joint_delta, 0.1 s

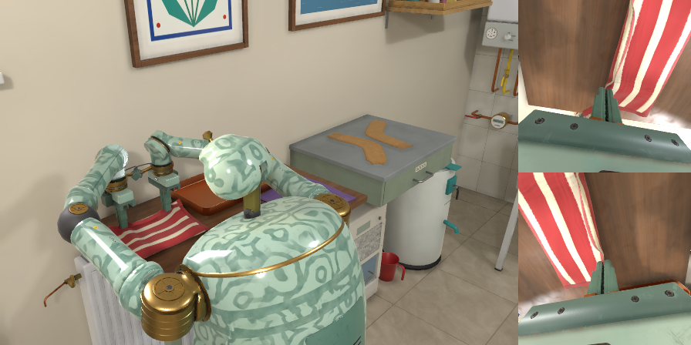R joints 118 11 -89 61 -124 122 99, 634 -74 66, -1 0 -100, 100 0 -1, 2. L joints 120 11 -93 59 141 -118 -3, 639 76 65, -1 -1 -100, -100 1 0, 2. Torso joints 174. Base. Camera -530 599 789, 67 -61 -42, -68 -73 -2

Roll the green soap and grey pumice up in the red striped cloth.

R468489497474493467499498 L465490505478450529470498 B500500500
